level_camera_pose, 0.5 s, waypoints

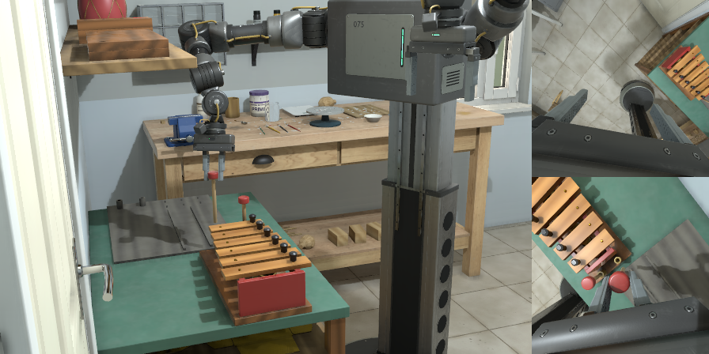R -164 509 1683, -5 96 -27, -98 0 18, 31. L 323 196 1164, 0 100 0, -72 0 70, 110. Base. Camera 740, -1 29 96, 100 3 0
R459627671495596473402500518031 L581549541500600500428500570110 B500500500

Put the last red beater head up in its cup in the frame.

R461634663495596474402500518025
